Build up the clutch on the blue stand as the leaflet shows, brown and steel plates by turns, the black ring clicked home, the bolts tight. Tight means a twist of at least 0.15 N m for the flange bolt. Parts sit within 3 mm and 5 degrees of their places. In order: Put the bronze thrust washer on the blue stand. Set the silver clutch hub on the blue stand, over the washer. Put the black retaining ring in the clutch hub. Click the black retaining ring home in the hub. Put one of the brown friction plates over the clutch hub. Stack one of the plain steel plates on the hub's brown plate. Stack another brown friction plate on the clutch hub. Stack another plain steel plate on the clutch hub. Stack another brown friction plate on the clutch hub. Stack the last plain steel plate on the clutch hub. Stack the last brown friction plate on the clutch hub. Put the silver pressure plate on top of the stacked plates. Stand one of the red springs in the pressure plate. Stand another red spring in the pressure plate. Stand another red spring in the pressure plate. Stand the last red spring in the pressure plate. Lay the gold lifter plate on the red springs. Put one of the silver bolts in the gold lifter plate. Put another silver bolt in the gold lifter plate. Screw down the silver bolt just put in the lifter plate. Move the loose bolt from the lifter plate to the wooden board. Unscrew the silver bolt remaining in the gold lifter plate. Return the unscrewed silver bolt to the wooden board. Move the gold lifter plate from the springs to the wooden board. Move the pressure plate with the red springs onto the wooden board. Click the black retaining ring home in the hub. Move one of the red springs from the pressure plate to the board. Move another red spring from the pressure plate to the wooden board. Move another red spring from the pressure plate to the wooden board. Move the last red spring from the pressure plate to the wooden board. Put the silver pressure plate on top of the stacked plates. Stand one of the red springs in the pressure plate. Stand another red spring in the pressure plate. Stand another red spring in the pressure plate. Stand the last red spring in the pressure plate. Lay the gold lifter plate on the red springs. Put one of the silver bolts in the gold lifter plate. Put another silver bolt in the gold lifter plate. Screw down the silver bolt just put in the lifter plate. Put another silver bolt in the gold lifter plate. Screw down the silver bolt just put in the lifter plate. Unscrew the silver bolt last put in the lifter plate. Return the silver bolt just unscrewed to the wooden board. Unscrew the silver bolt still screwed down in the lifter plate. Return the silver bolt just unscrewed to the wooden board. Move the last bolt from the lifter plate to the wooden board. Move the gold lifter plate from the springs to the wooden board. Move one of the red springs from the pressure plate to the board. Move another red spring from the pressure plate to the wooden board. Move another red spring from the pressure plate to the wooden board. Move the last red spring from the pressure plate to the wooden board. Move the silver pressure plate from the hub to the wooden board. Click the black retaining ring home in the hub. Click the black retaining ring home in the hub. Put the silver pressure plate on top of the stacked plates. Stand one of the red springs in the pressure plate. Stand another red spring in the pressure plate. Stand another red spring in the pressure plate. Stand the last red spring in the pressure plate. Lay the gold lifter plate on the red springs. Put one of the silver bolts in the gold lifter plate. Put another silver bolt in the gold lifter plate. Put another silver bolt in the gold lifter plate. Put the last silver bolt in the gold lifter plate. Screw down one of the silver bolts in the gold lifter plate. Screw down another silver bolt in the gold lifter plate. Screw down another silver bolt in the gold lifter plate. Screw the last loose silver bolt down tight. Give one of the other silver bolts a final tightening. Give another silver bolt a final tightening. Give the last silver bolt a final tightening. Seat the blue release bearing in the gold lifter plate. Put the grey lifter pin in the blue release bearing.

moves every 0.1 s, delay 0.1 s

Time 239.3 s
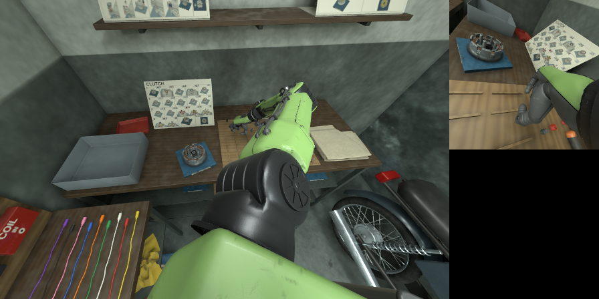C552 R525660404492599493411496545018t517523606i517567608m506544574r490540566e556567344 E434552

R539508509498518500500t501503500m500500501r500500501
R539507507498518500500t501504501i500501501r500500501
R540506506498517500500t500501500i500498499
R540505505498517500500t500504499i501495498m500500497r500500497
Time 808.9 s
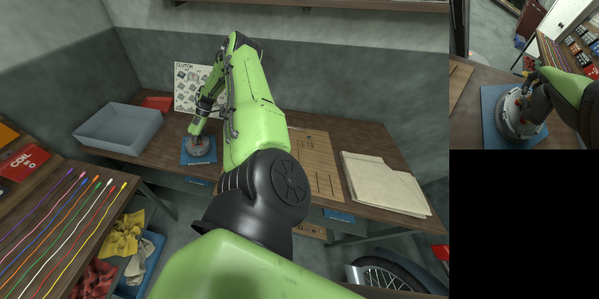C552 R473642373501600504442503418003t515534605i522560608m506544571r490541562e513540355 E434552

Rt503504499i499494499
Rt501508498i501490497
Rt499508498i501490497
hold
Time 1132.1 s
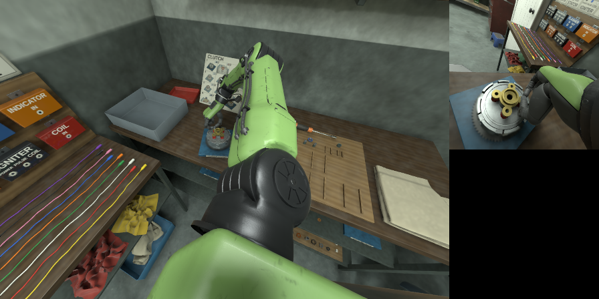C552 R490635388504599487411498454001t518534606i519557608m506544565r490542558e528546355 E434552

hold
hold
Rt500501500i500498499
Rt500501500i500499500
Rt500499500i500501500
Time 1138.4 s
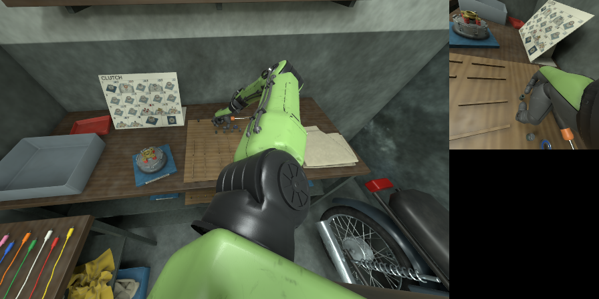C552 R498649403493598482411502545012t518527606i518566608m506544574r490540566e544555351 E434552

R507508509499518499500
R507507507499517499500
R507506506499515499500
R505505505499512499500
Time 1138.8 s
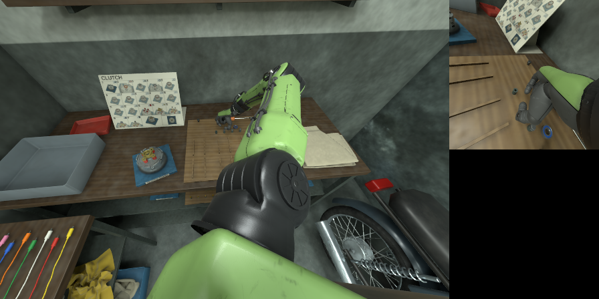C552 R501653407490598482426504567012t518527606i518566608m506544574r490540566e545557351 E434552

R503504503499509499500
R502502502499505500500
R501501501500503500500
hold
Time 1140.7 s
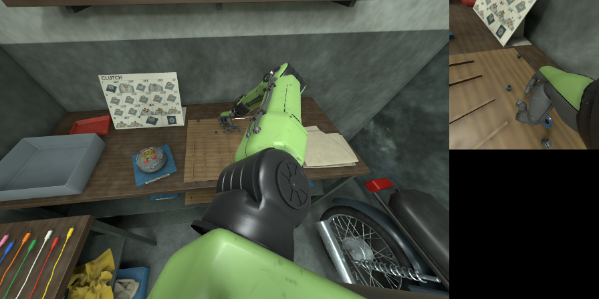C552 R503656408488598484439506579012t518527606i518566608m506544574r490540566e545557351 E434552

R500509499504507499500
R500507499503505499500
R500505499503504499500
R500502500502503499500
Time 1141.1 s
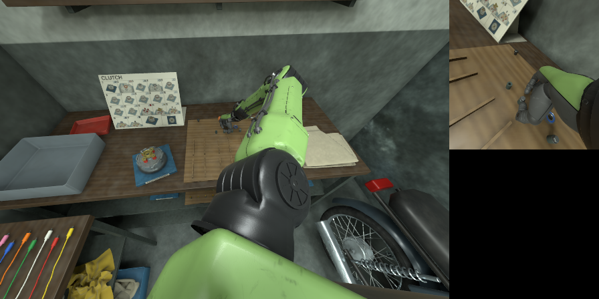C552 R503659408488599490446502584012t518527606i518566608m506544574r490540566e547558350 E434552

R500501499501502500500
hold
hold
hold
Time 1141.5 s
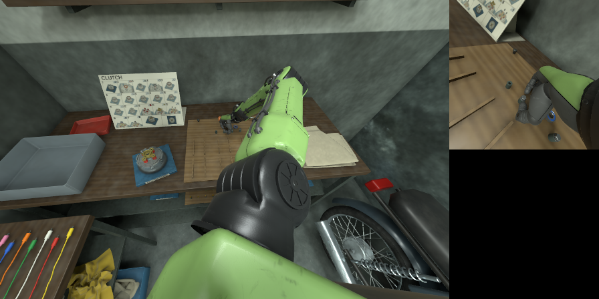C552 R504660408488599492448501585012t518527606i518566608m506544574r490540566e547558350 E434552

Rt500505500i500495500
hold
Ri500495500
Rt500502500i501495500
Ri501495500
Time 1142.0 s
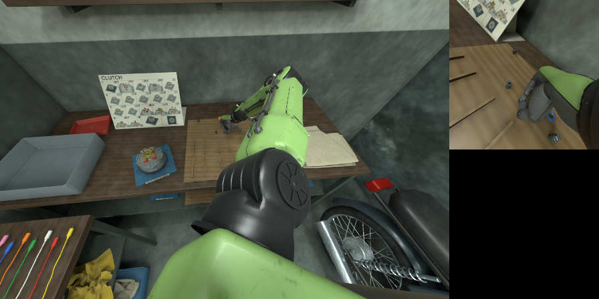C552 R504660408488599492448501585005t518532606i518561608m506544574r490540566e547558350 E434552

Rt500502500i501495500
Rt500503500i500495500
Rt500499500i500499500
Rt500501499i500497498m500500499r500500499
Rt501504497i501495496m500500497r500500497
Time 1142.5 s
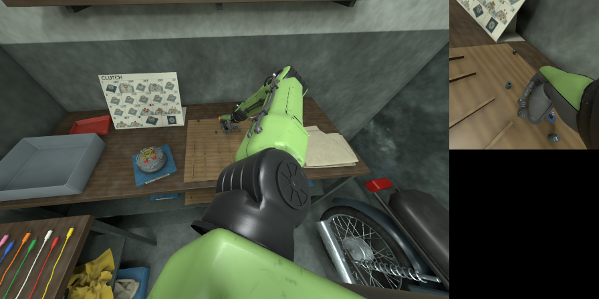C552 R504659408488599492448501585002t517533607i518557609m506544574r490540566e547558350 E434552

Ri501496497
Rt500505498i501495497m500500497r500500497
Rm500500497r500500497
Rm500500497
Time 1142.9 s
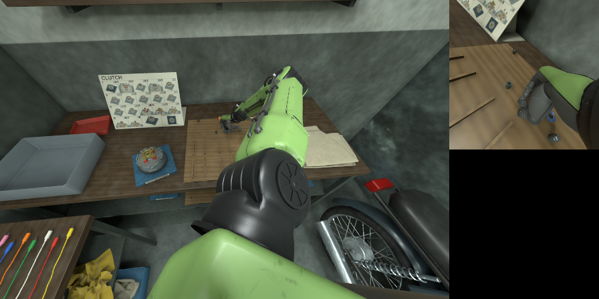C552 R504660408488599492448501585002t518534606i519557608m507544571r490540563e547558350 E434552

Rm500500497r500500497
R500497500
R500492500m500500497r500501497e499491500
R500487499m500500497e499486500
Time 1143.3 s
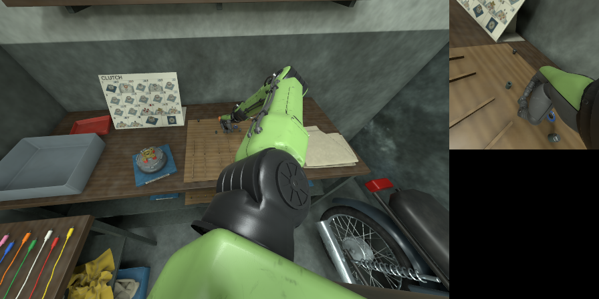C552 R504660408488599492448501585001t517534606i519556608m507544568r490540559e547558350 E434552

R500486499t501503498i501495498m500500497e500486500
R500492499r500501500e500492500
hold
hold
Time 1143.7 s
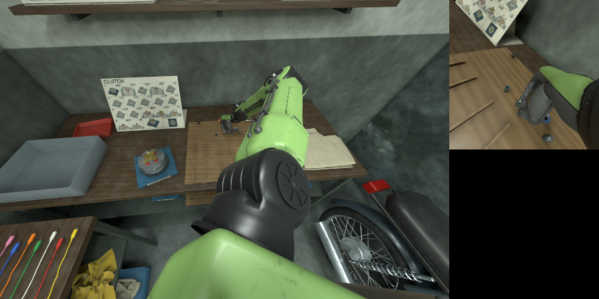C552 R504660408489599492448501585001t518534606i519556608m507544564r490541557e547558350 E434552

hold
Rm500500501
hold
hold
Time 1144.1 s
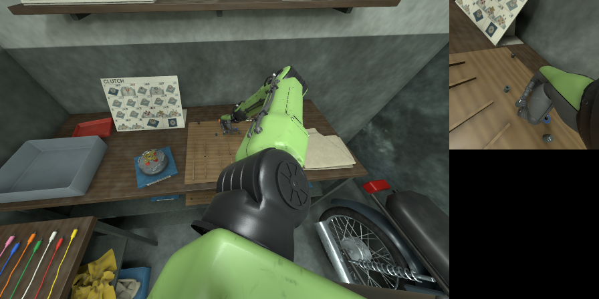C552 R504660408488599492448501585001t518534606i519556608m507544564r490542558e547558350 E434552

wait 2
R500498500
R500495500e500495500
R500492499e500492500
R500493499e500493500
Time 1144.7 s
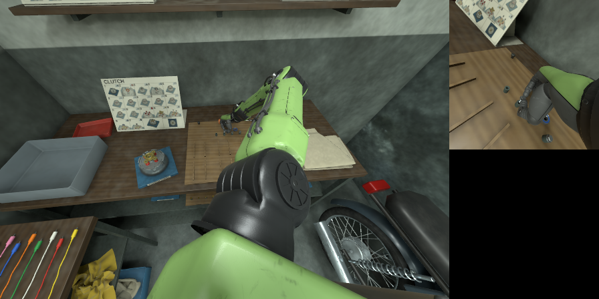C552 R504660408488599492448501585001t518534606i519556608m507544565r490542558e547558350 E434552

hold
hold
hold
hold
hold
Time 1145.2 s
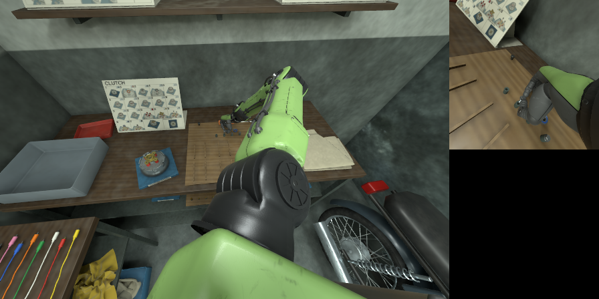C552 R504660408488599492448501585001t518534606i519556608m507544565r490542558e547558350 E434552

B504500501
B515500504
B529500509
R496501501500500499500 B543501513
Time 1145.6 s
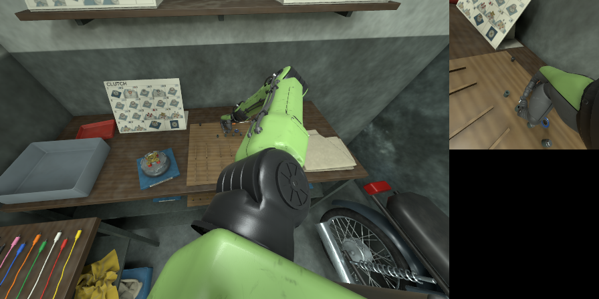C552 R503659409488599492448501585001t518534606i519556608m507544565r490542558e547559350 E434552

B552501517
B557501517
B557501516
B551501515
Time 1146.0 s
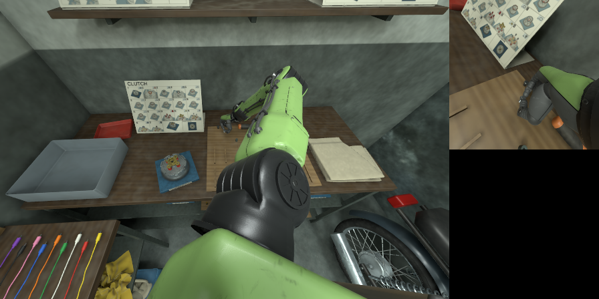C552 R504660408489599492448501585001t518534606i519556608m507544565r490542558e551558348 E434552

B541501512
B528500507
B513500502
hold
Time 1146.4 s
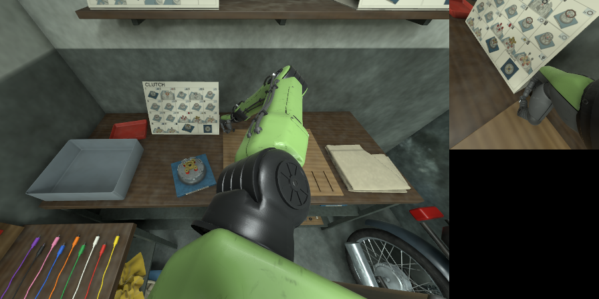C552 R504660408489599491448502585001t518534606i519556608m507544565r490542558e549558349 E434552

hold
R501499499
hold
hold
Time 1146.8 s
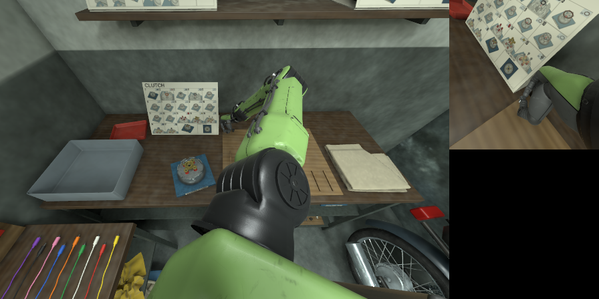C552 R503660408489599492448501585001t518534606i519556608m507544565r490542558e547558350 E434552

hold
hold
R498499496499496502500
R494498494499492503500
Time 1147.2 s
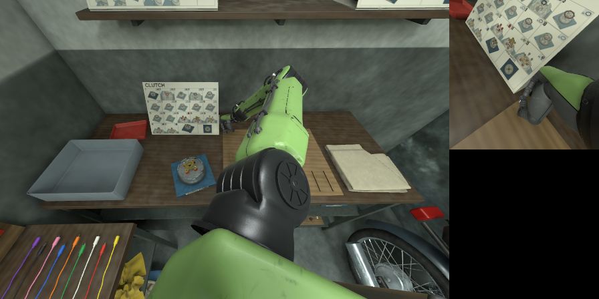C552 R503660408489599492447501585001t518534606i519556608m507544565r490542558e547558350 E434552

R489496491499488504500
R486494489498485504500
R483491487499484503500
R480489487500483501500
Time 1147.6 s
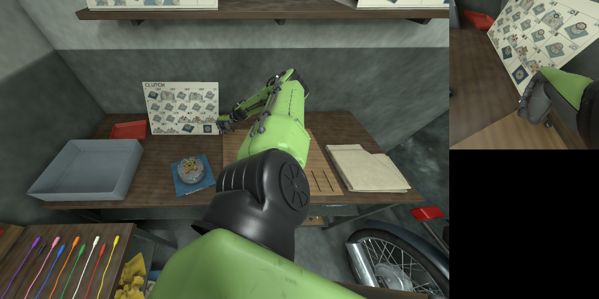C552 R498657404485598487432500573001t518534606i519556608m507544565r490542558e549560349 E434552

R478489485500482499500
R479492483500482497500
R482496481500482496500
R486500478500483496500
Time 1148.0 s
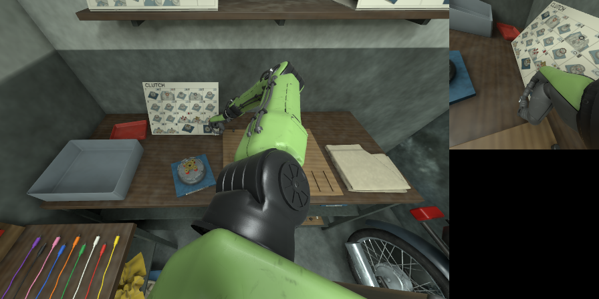C552 R490654397492598484415501553001t518534606i519556608m507544565r490542558e544556351 E434552

R490503476501483497500
R494505474501482498500
R498506474501482497500
R501508475501483497500t499503499
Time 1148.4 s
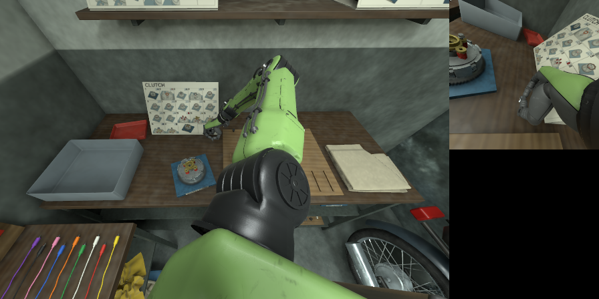C552 R486656386500599484404505529001t518534606i519556608m507544565r490542558e540553353 E434552

R502508476500483496500
R502507477500483495500
R499504478499483496500
R496500479497483496500
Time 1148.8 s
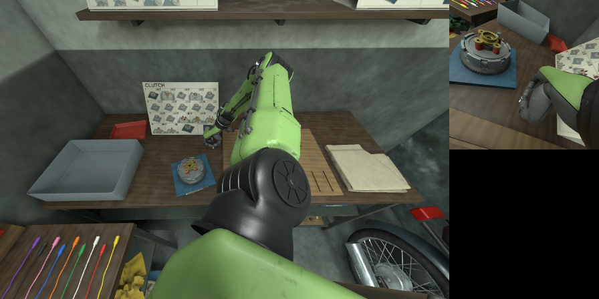C552 R487659376510599487401511503001t517534607i519556608m507544565r490542558e536551354 E434552

R491495479495483497500
R488491478494483497500
R485487478493484498500
R483483478492484498500
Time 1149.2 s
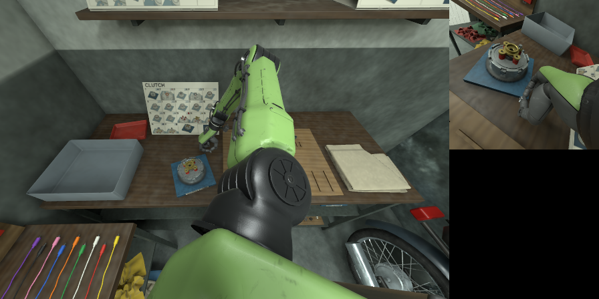C552 R483657367519597483404514477001t517534607i519556608m507544565r490542558e526548355 E434552

R483481478491485498500
R483480477491485498500
R484481476492484499500
R485482476493483500500
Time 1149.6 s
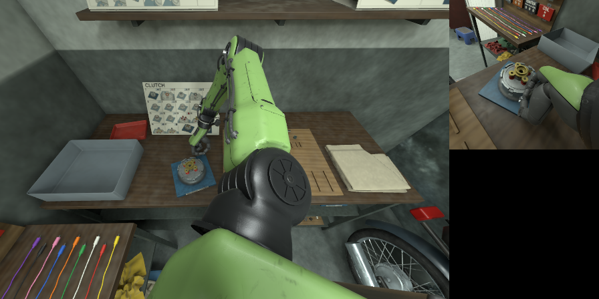C552 R476649357526594477412513454001t517534607i519556608m507544565r490542558e515542355 E434552

R486485476495483501500
R488489476497483503500
R491495478499484505500
R494499480501484507500
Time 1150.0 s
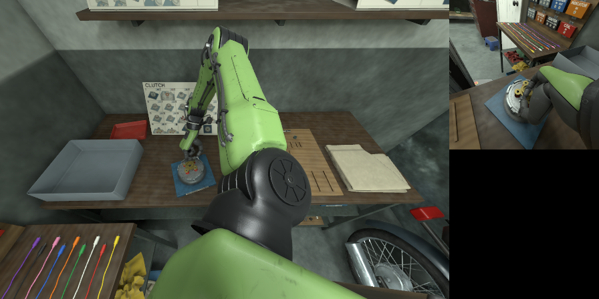C552 R471643347529593479427507432001t517534607i519556608m507544565r490542558e505537354 E434552

R496502484502485510500
R497503487502487511500
R499503490502490511500
R500502493502492511500
